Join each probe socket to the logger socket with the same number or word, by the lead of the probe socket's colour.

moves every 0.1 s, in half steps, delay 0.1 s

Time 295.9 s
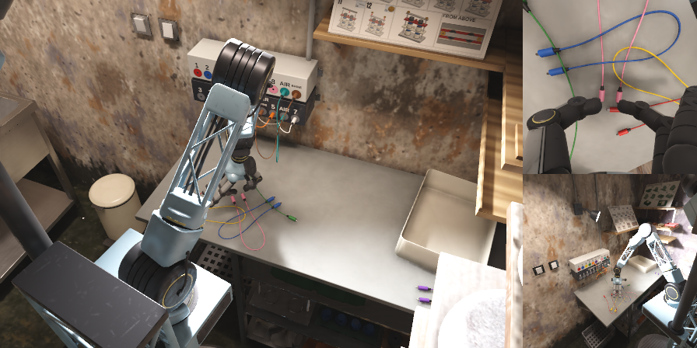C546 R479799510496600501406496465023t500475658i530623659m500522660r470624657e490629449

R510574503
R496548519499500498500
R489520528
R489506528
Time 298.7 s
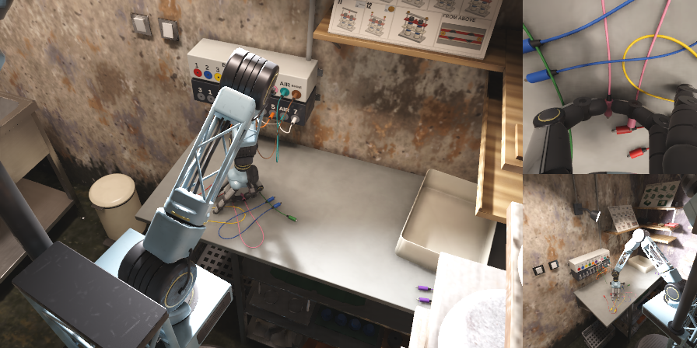C546 R479812515495600499406495468005t500483657i530614666m500511659r470615664e492642460

hold
R502502499
R502492499
R502480499r500492505
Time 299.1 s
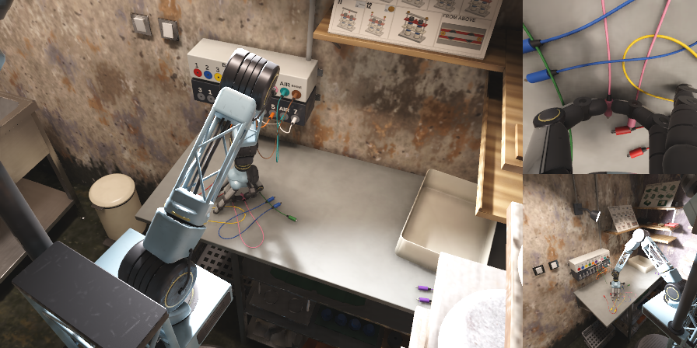C546 R479812515495600499406495468005t500484657i530613667m500511659r470614665e493642460

R502462499i500496503r500492505
R499440498t500516491i500497502m500474483r500493504
R498408494t500513493i500496502m500479487r500492504
R501386487501504497500t500510495i500496502m500484491r500492504
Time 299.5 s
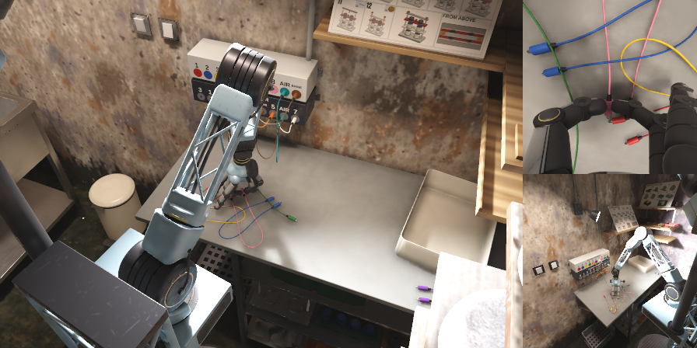C546 R479802514497600499405497468005t500483657i530608671m500511659r470604671e491636456

R506382476505508492500m500482490e477420413
R514398471509514484500t500513493i500496502m500479487r500496502e471426415
R527426481511520474500t500515491i500496502m500477484r500497502e452442443
R535450495513524467500t500517490m500474482e435458476
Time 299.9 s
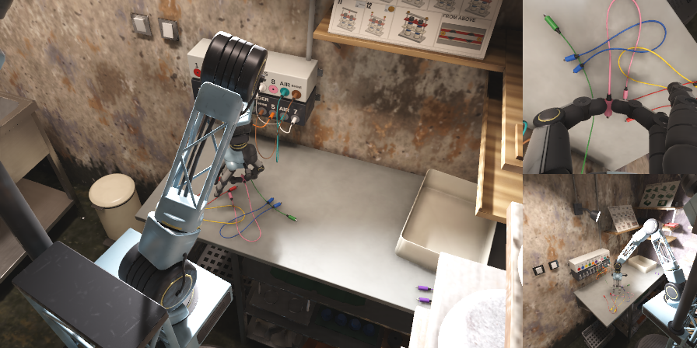C546 R482780510505600505403506475005t500483657i530603673m500511660r470598674e486620439

R534462504511526463500t500518488i500497501m500471479r500497502e431468493
R530458501511526461500i500497501e430474497
R529450497508524460500i500497501
R525446497507522458500t500518489i500496501
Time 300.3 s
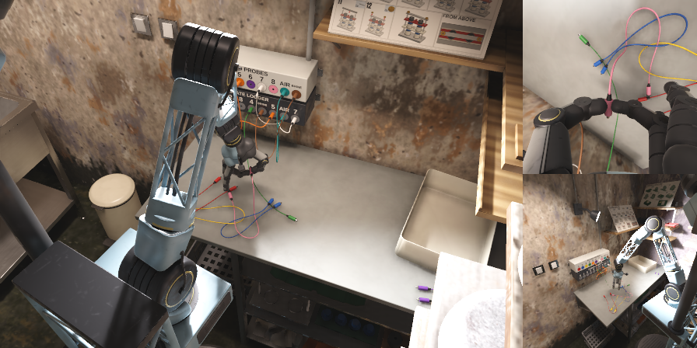C546 R489771510532594509405532494004t500484657i530598675m500511660r470595676e472613435

R523426498505524453500
R523402493502524444500
R519384493498526439500
R513382495493528438500
